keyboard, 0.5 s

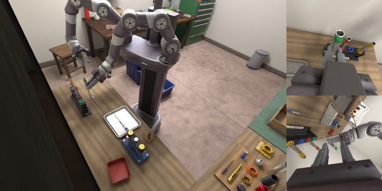R -353 595 892, 58 42 -70, 72 -67 20, 36. L -298 656 724, -64 59 -48, -61 -1 79, 16. Base. Camera 1625, 6 70 71, 100 -9 0

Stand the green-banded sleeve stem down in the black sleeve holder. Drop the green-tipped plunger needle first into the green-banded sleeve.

L> a43 f5 s34 k4 j4 x16
